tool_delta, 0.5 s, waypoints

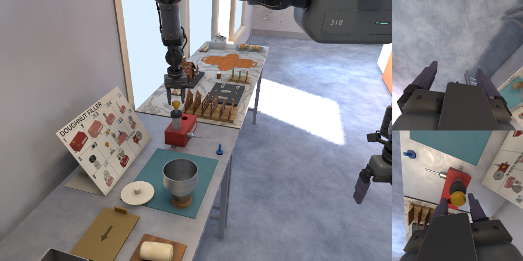R -89 600 1182, -1 100 2, -98 0 -22, 50. L 474 557 543, 0 100 0, -100 0 5, 94. Base. Camera 827, 0 54 84, 100 0 0

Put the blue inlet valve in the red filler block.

R552434496500501500482 L500500500 B500500500
